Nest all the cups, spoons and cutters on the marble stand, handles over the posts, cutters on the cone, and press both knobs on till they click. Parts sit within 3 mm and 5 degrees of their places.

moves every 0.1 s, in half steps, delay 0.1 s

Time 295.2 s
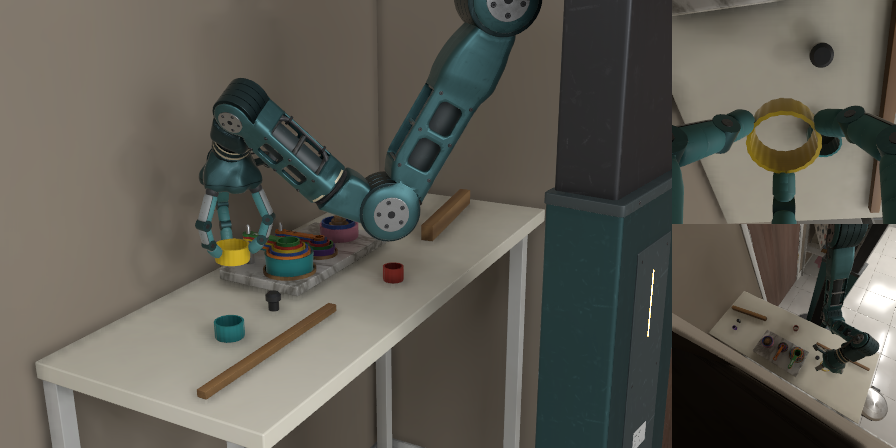C518 R454616588497600501534502406050t500467652i529517652m471517652e513599573

R558500608498504494500
R559500605
R559500605
R560500607502502499500
R560500607502504499500
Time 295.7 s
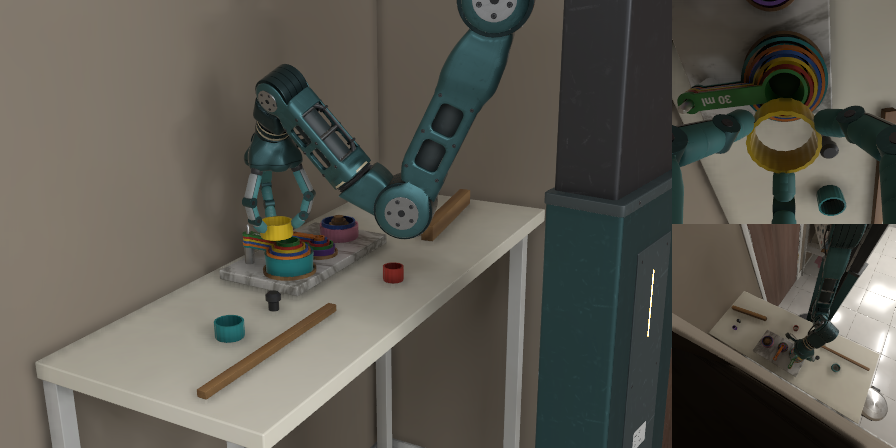C518 R470616617500600500532500405050t500467652i529517652m471517652e522603586

R559500605502506499500
R557500607500506500500
R557500607501506502500
R557500604503506501500
R555500596502506499500
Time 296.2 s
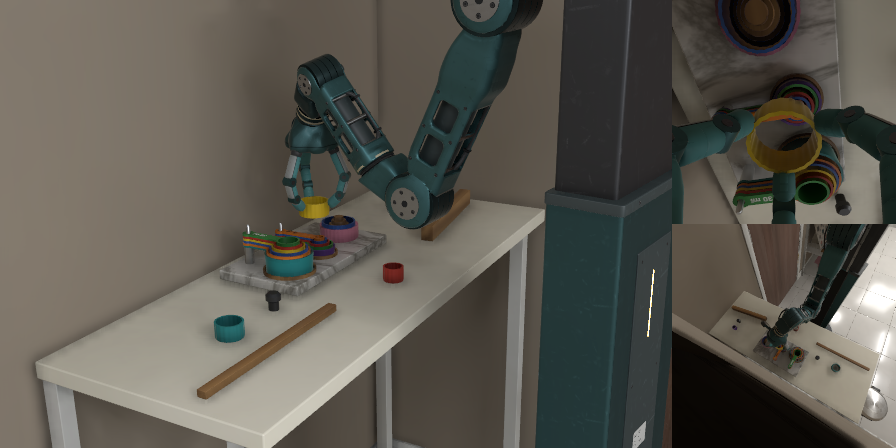C518 R486616646500600499527499404050t500467652i529517652m471517652e528603597

R548500586502506499500
R533506562
R520514535
R507510514
R502504503
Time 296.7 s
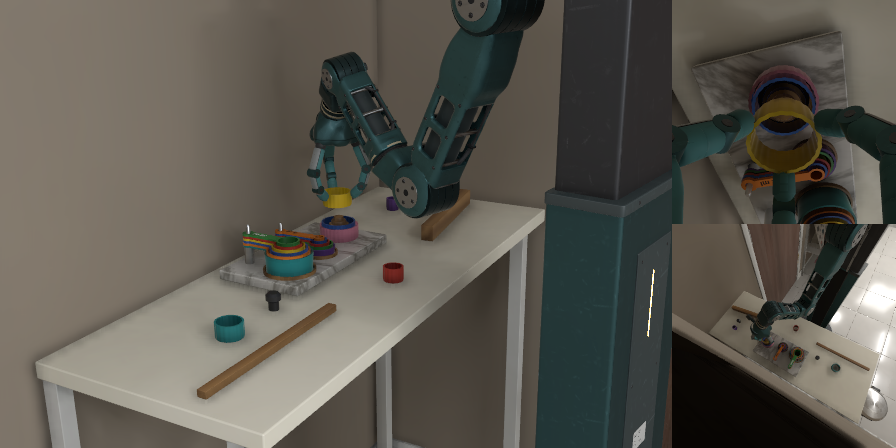C518 R495618663500600499524500403050t500467652i529517652m471517652e531602606

hold
hold
R500508500
R500520500
R500528500
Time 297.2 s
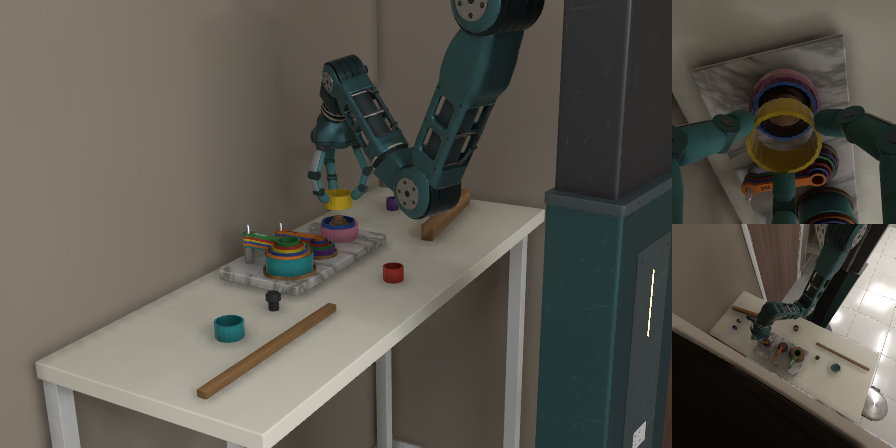C518 R496620663500600500524500403050t500467652i529517652m471517652e532602605

R500530500
R500530500
R500530500
R500528500
R500522500
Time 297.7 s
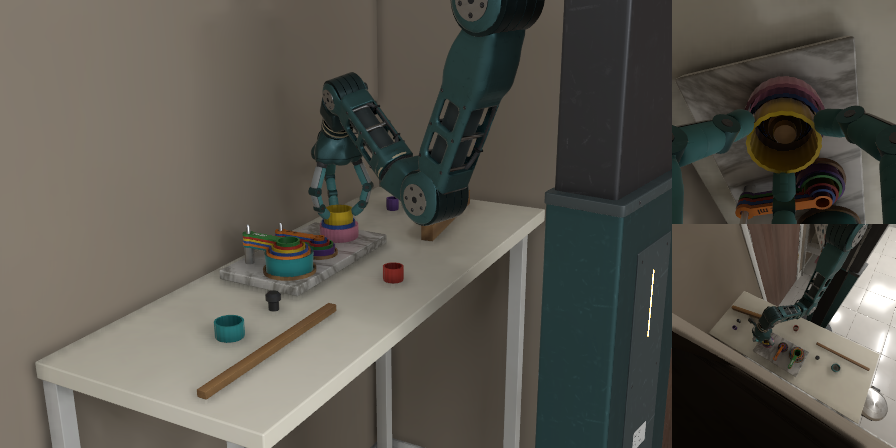C518 R496628663500600500524500403050t500467652i529517652m471517652e535604602

R500512500
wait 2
Rt500506498i492496497m508496497
Rt500502499i497499499m503498499
Rt500499500i501500500m499500500
Rt500499500m499501500
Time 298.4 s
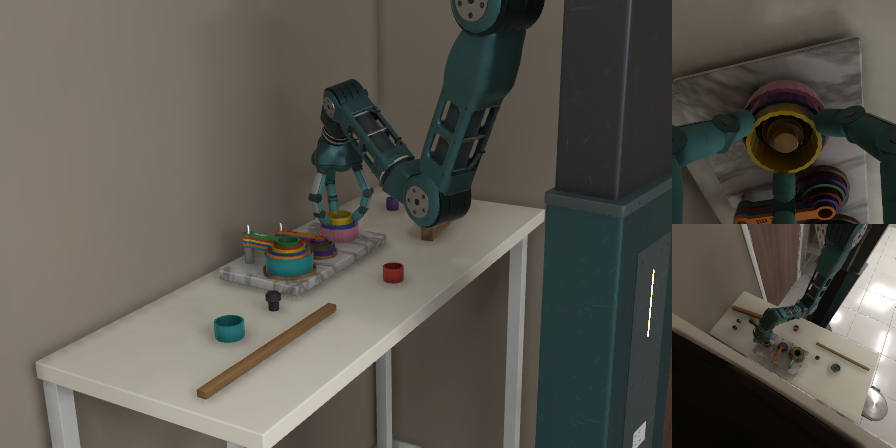C518 R496630663500600500524500403051t500466652i529517652m470517652e536605601

Rt500498500i501501500m498501500
Rt500498500i502501500m498501500
Rt500495500i504503500m496502500
hold
hold
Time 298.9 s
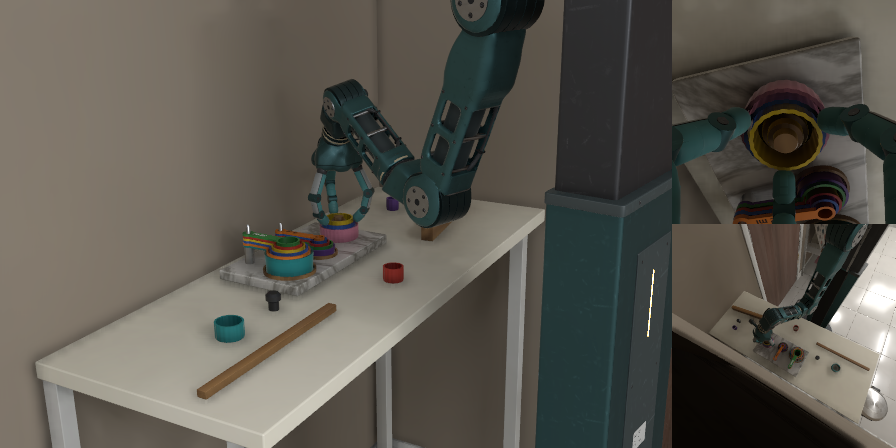C518 R496630663500600500524500403058t500463652i532519652m467519652e536605601

hold
R500498500
R499484498
R498466494
R488454472
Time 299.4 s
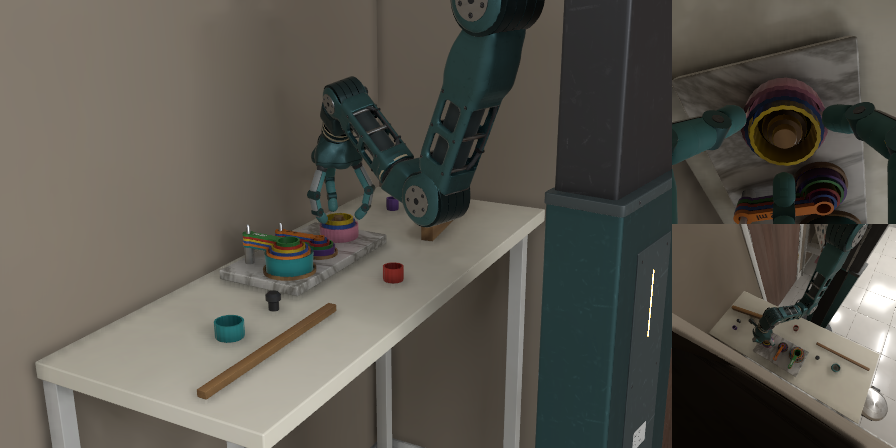C518 R495628663500600500524500403064t500460652i535520652m465520652e535604601

R475452447500498500500t500502500i498499500m502499500
R462468417500494500500t500501500
R454490395499490498500t500505499i494496499m507496499
R451500388499488498500t500503500i497498500m503498500
R451500388498488501500t500503500i497498500m503498500
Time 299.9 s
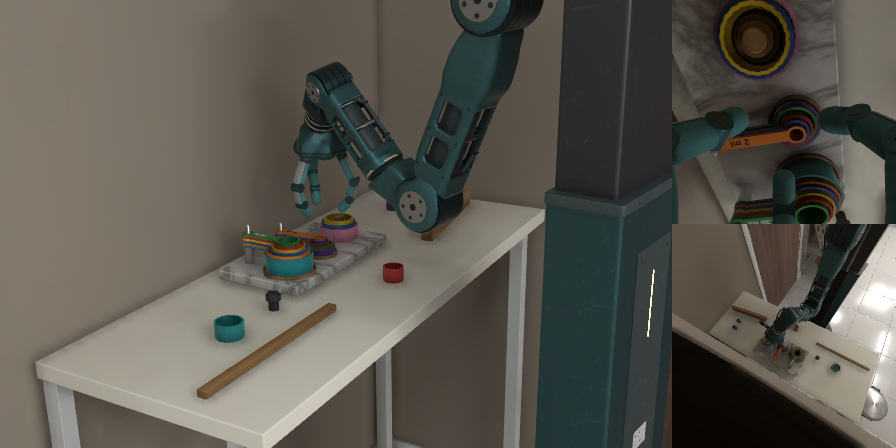C518 R487620643500600501529501404056t500463652i531518652m469518652e532605596

R450500389498486501500t500500501i500500501m499501501
R450502389497486499500
R450502389497486499500
R451500388497486499500
R451500388498484501500
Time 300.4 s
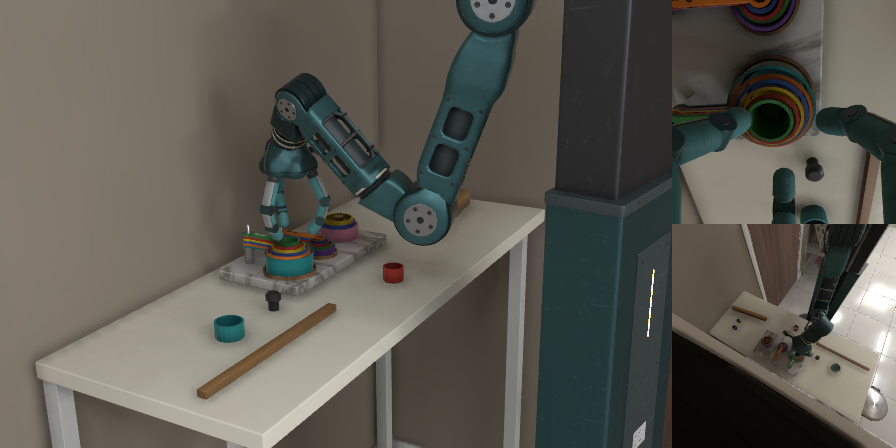C518 R473620613500600501541500409055t500464653i531518653m469518653e529606585

R448500387498484501500
R450500389497486499500
R451500391499488498500
R452502389500490500500
R452508389498492501500
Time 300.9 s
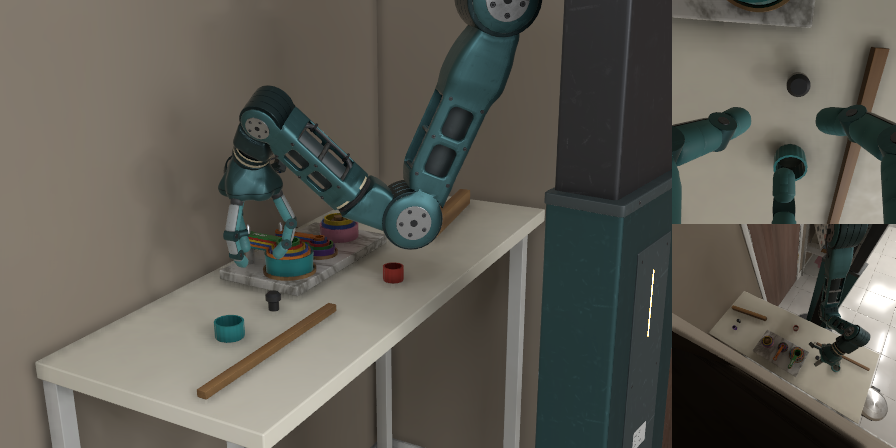C518 R460620583501600501552500415055t500464653i531518653m469518653e522603575

R460530411498494501500
R470552436498496501500
R485556464
R494546487
R499526498
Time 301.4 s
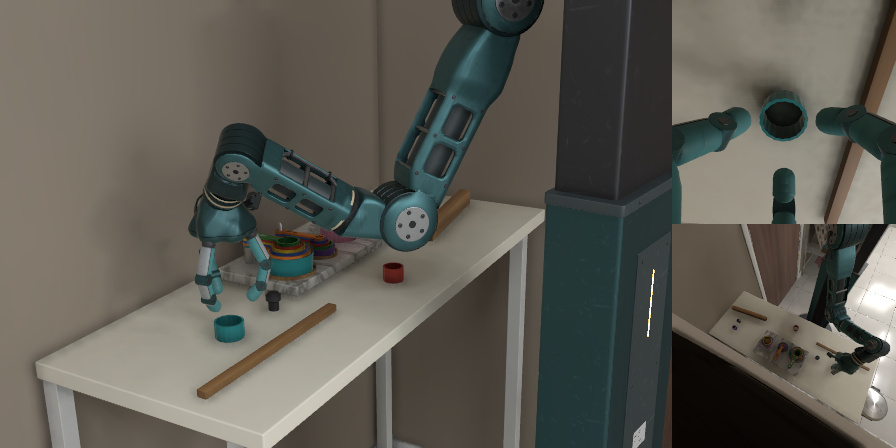C518 R452630565500600501556500417055t500464653i531518653m469518653e518601567

hold
hold
hold
R500512500
R499526498t500502500i499499500m502499500
R499532498t500504499i495497499m505497499
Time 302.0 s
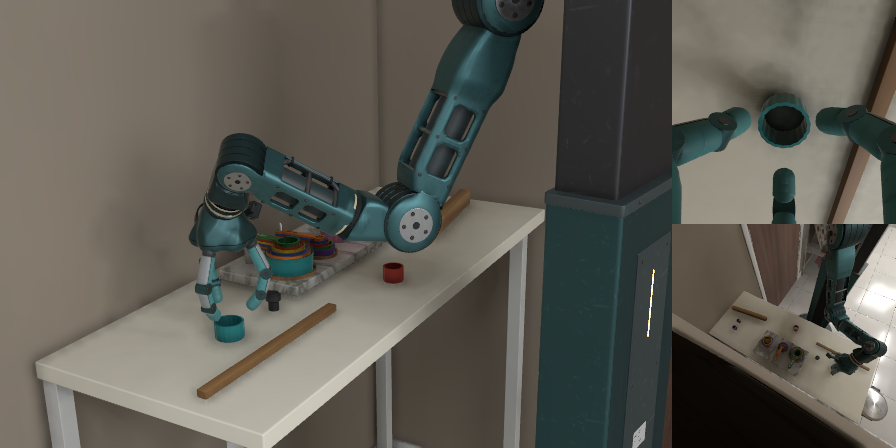C518 R452633564500600500556500417055t500464653i531518653m469518653e520602567

R500530500t500502500i498499500m502499500
R500520500t500505500i496497500m505497500
Ri496498500
Rt500505500m504498500
Rt500501499i498499499m502499499
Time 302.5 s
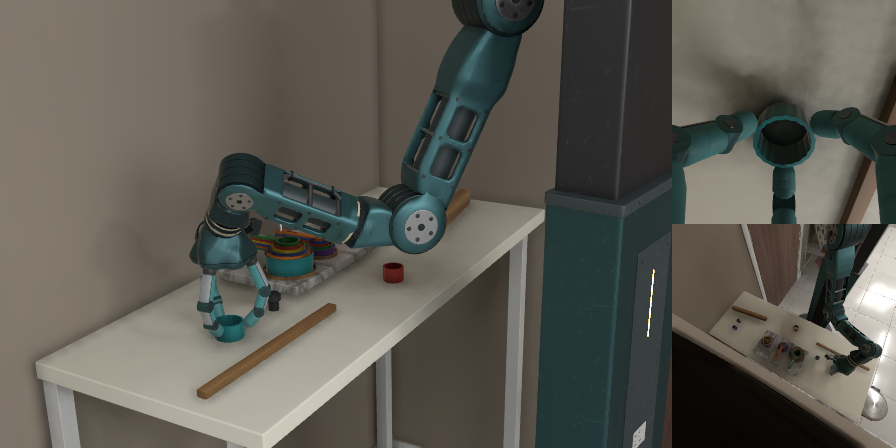C518 R452640564500600500556500417044t500469652i526515653m474515653e521603568

Rt500504498i494496497m507496497
Rt500507497i489494496m511494495
Rt500508498m511494496
R501496502
R501482502
R501462502
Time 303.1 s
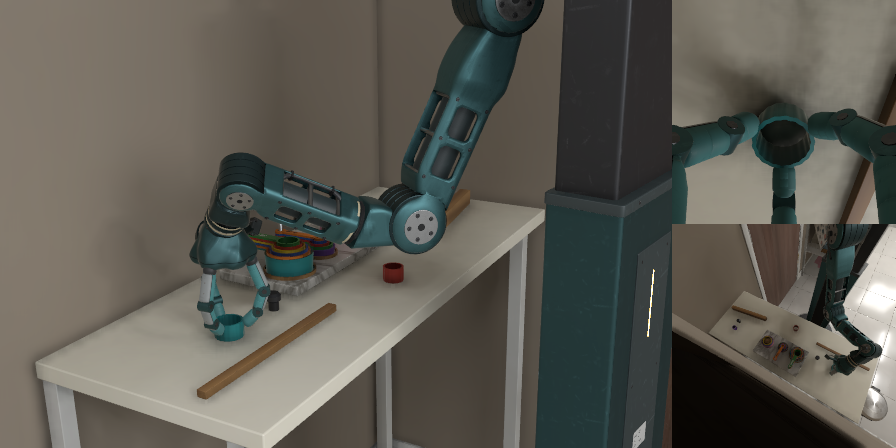C518 R452639564500600500556500417041t500471652i525514652m475514652e521603568

R504434509
R509416523
R521416551
R536430580499502498500
R545458600499506498500
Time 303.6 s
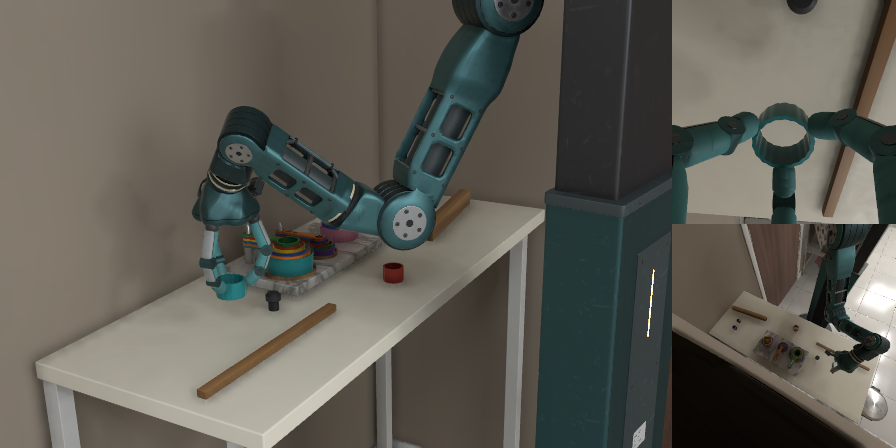C518 R454622570499600500556500417041t500471652i525514652m475514652e517601569

R550484611502510499500
R551498616502512499500
R550500614502512499500
R550500614502514499500
R549500612502514499500
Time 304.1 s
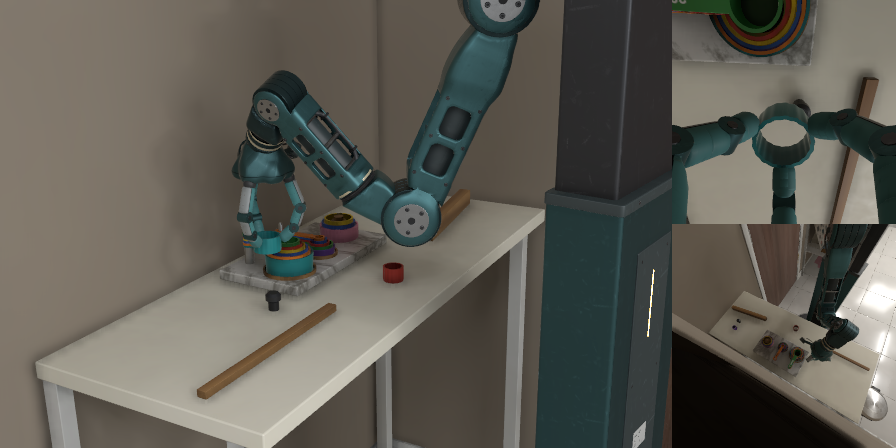C518 R467616599500600499548500412041t500471652i525514652m475514652e523604580

R552500613500514500500
R552500613500516500500
R549500612502516499500
R549500612502514499500
R549500612503514501500
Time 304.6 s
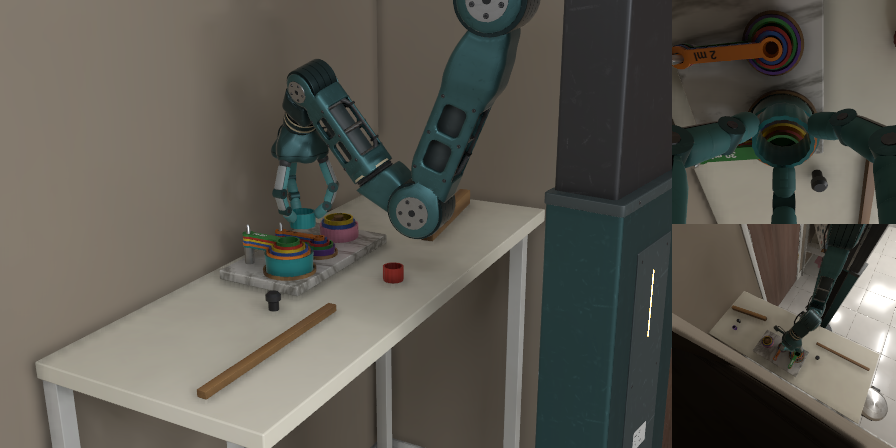C518 R481616629500600499536499407041t500471652i525514652m475514652e528605591

R550500611503514501500
R546500605502510499500
R540500592502508499500
R527506564503506501500
R516514537
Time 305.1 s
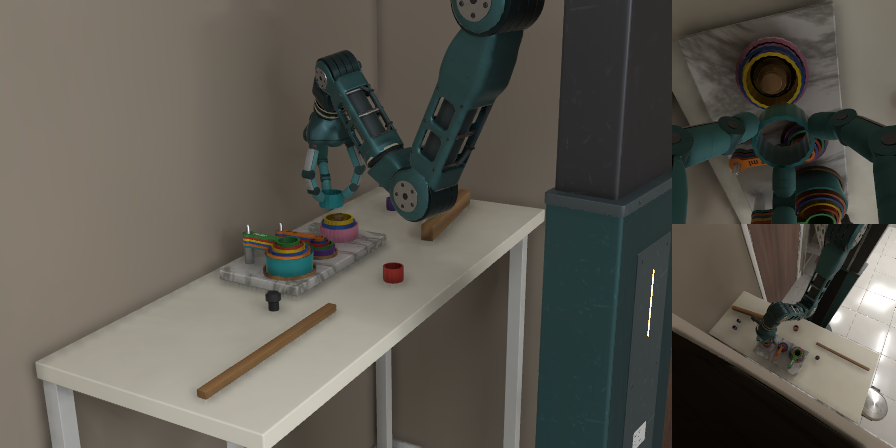C518 R493617658500600499525499403041t500471652i525514652m475514652e530602604

R507510517
hold
hold
hold
R499512498
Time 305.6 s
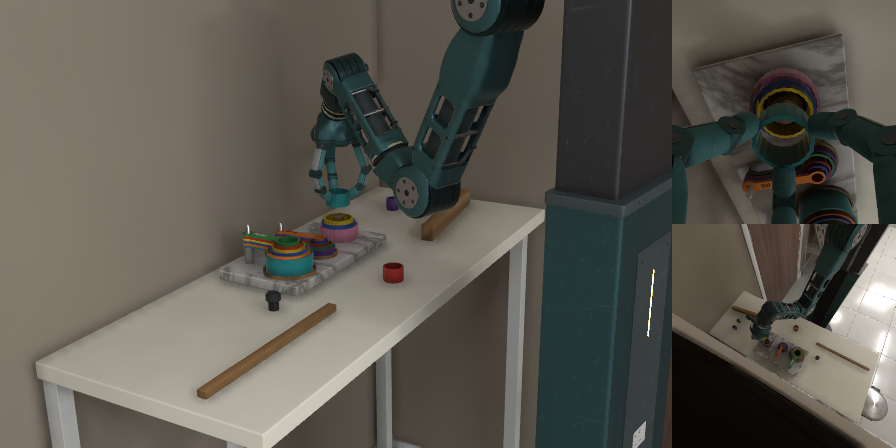C518 R496618663500600500524500403041t500471652i525514652m475514652e532602606

R501524497
R501532497
R500534500
R500532500
R500528500
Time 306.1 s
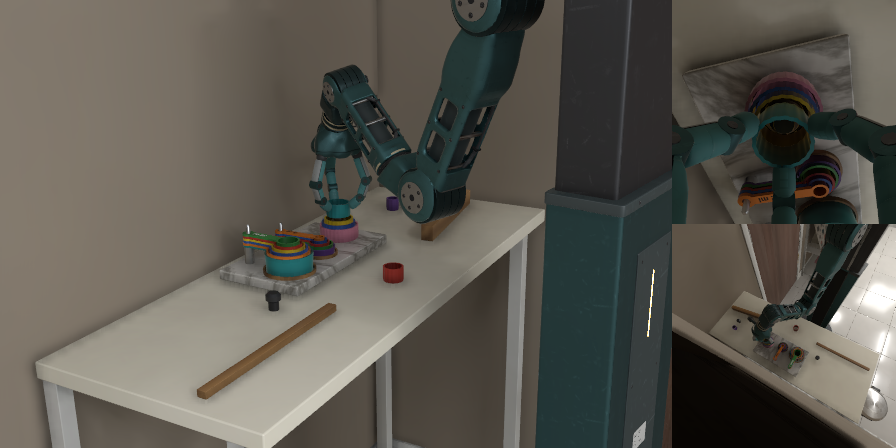C518 R495625663500600500524500403041t500471652i525514652m475514652e534604603

R500518500
Rt500508497i491494496m509493496
Ri491494496m509493496
Ri491494496m509493496
Rt500506498i493495498m507495498
Rt500502499i498498499m502498499
Rt500499500i501500500m499500500
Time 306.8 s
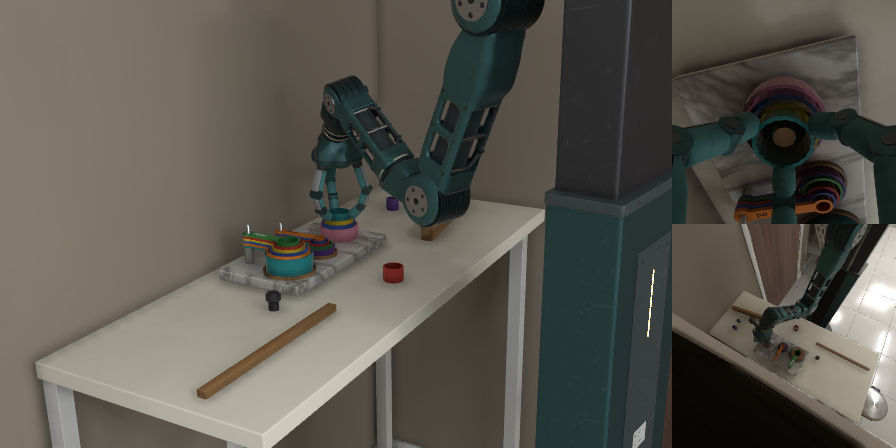C518 R495628663500600500524500403041t500471652i525514652m475514652e535604601

Rt500499500i501501500m499501500
Rt500498500i502501500m499501500
Rt500498500i502501500m498501500
Rt500496500i504502500m497502500
Rt500497500i504502500m497502500
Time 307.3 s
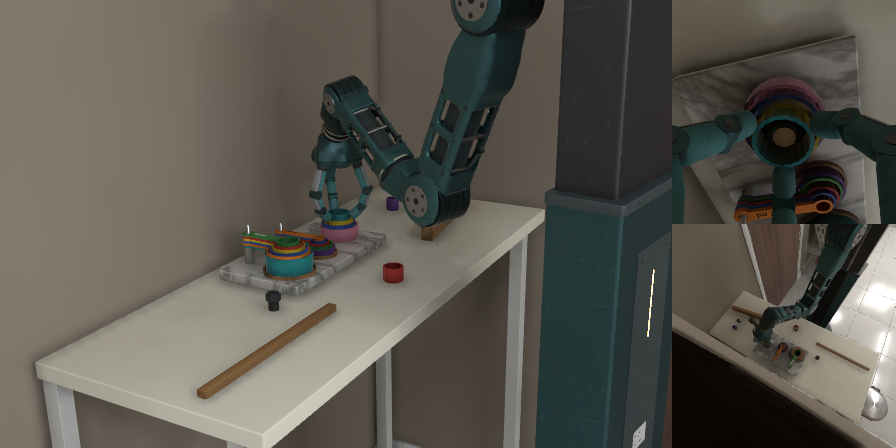C518 R496628663500600500524500403046t500468652i527515652m473516652e535604601

Rm497502500
Rt500499500
R500496500
R500482500
R499468496500504500500
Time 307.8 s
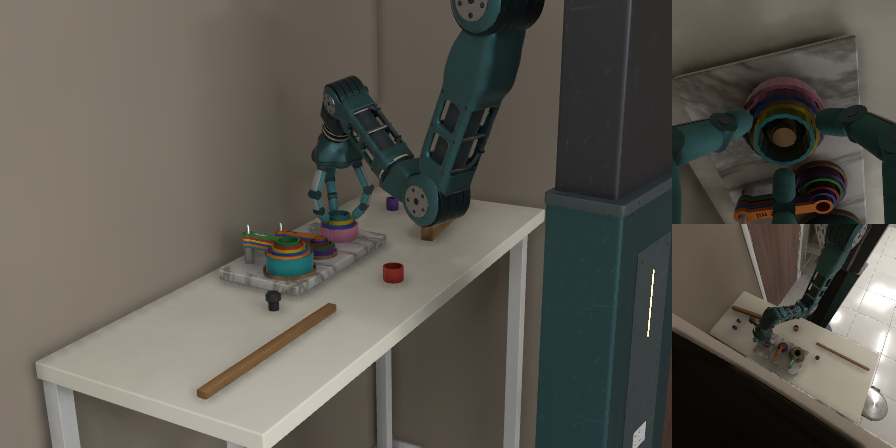C518 R496628663500600500524500403054t500465652i530518652m469518652e535604601

R497464475500518500500
R499470452500534500500t500502500i499499500m502499500
R519484426499552498500t500504500i497498500m504498500
R543494407499560498500
R557500397500542500500i497498500m504498499
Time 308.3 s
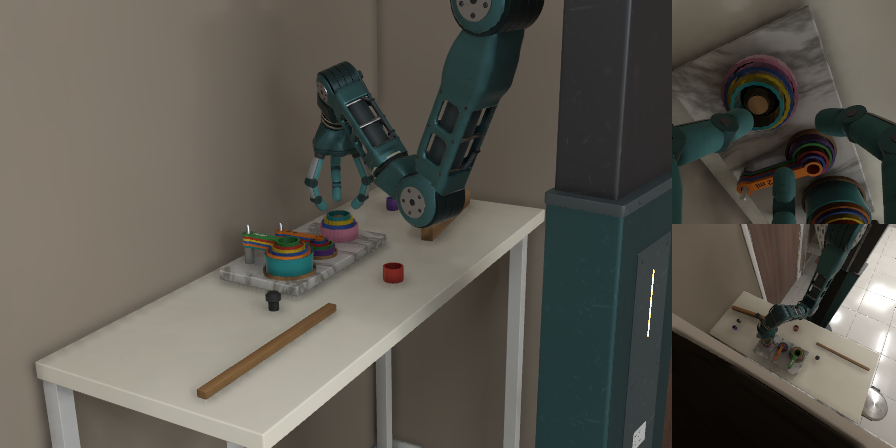C518 R497621653500600500501500400051t500466652i529517652m471517652e533605599

R563500395501518502500i500500501m501499500
R566502396504502502500t500502500i498499500m502499500
R564508399506496501500t500505499i494497498m506496498
R554530416499500498500t500501500i498499500m502499500
R540552438489504495500t500498501i501501501m498501501
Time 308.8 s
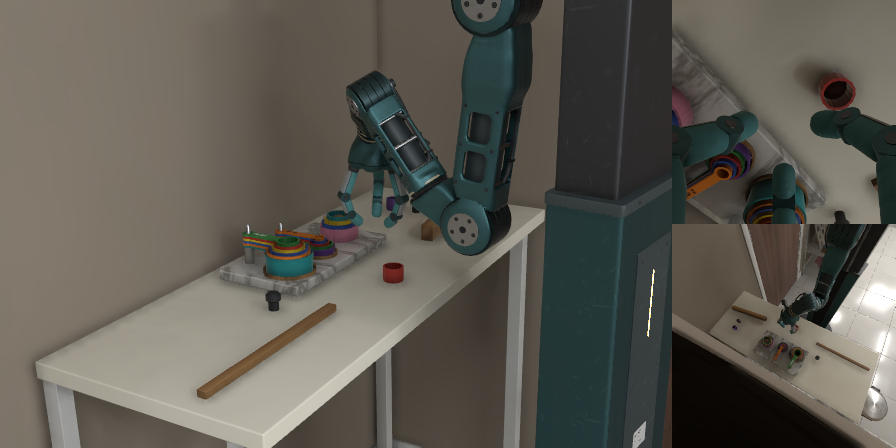C518 R513621626497600505482504402042t500470652i526515652m475514652e551610579

R522554465
R507544485
R501526497
hold
R500500500
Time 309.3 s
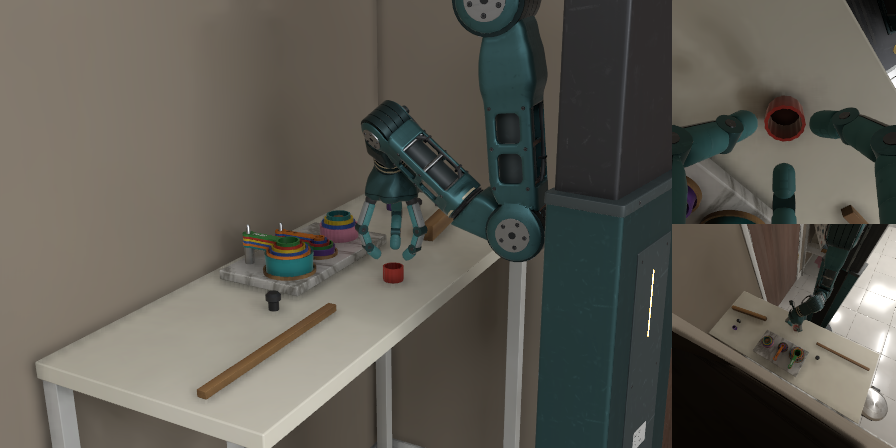C518 R519632617500600500481500402045t500469653i526515653m474515653e564609572

hold
R500502500
R500514500
R499526498t500502500i499499500m501499500
R499532498t500505498i494497498m506497498
R500530500t500503500i498499500m502499500
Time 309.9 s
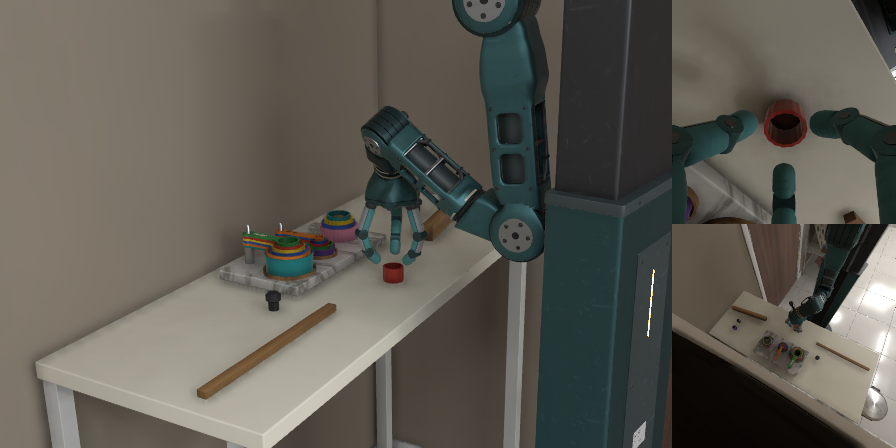C518 R518635617500600500481500402045t500469653i526515653m474515653e566609571

R500518500t500505500i496498500m504498500
Ri497498501m503498501
Rt500504500i496498500m504498500
Rt500503499i497498499m503498499
Rt500506497i493496496m507496496
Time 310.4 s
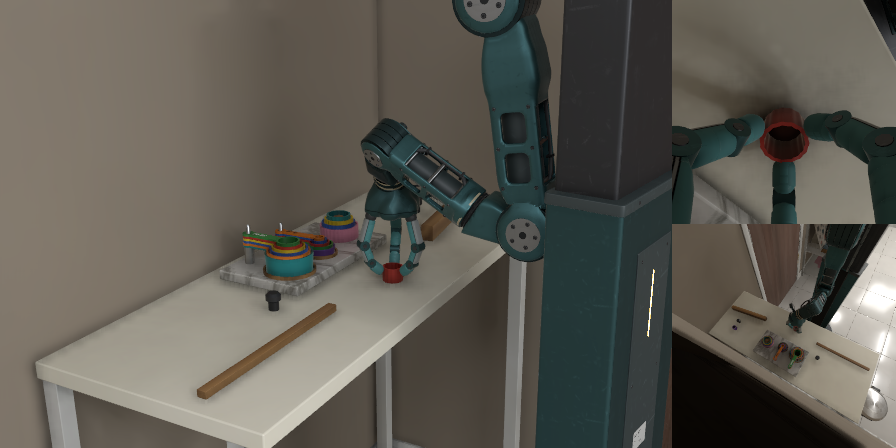C518 R518639617500600500481500402034t500475653i522513653m478513653e568608570

R501498502t500508497i489494495m510494495
R501484502t500508497
R500464500
R496440508
R489422520503498501500
